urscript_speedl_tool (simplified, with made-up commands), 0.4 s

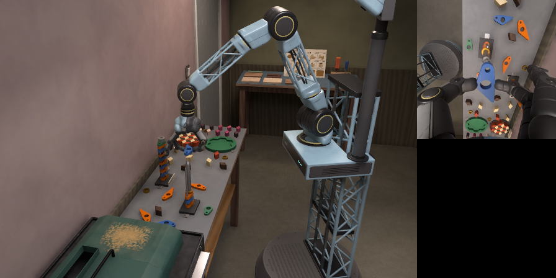R -107 732 1419, -2 100 -1, -98 -2 17, 31, tips 0 -30 157, 30 94 176, 0 25 159, -30 95 176. Base. Camera 1017, -1 43 90, 100 2 0

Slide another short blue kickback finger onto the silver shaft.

speedl(in_tool([0.081, -0.005, 0.031, -0.07, 0.01, 0.06]), a=5)
rq_move(227)
set_thumb([0.000, 0.000, 0.000])
set_index([0.000, 0.000, 0.000])
set_middle([0.000, 0.000, 0.000])
set_ring([0.000, 0.000, 0.000])
set_base([0.000, 0.000, 0.000])
